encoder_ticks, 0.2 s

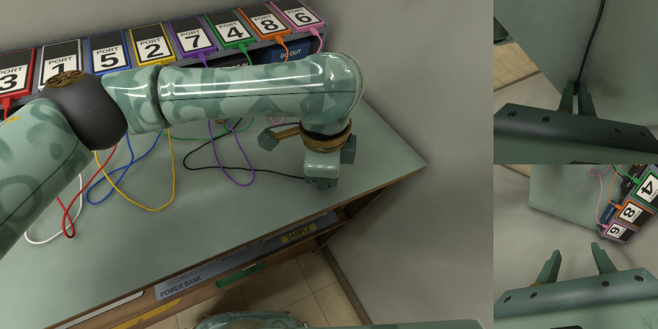R joints 155 26 -117 69 161 -125 113, 579 -233 1191, 21 -14 -97, 57 82 0, 55. L joints 93 -6 -86 90 111 -97 16, 401 -159 839, -8 -24 -97, 95 -31 0, 10. Torso joints 204. Base. Head -3 57. Camera 198 -4 1222, 54 -3 -84, -5 -100 0
3815,2341,720,2834,3881,630,3337,55,3105,1980,1072,3067,3314,943,2228,10,204,0,0,2048,2016,2699

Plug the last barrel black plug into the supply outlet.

3814,2342,720,2835,3880,631,3336,55,3133,1982,1069,3067,3292,961,2392,0,204,0,0,2048,2017,2699
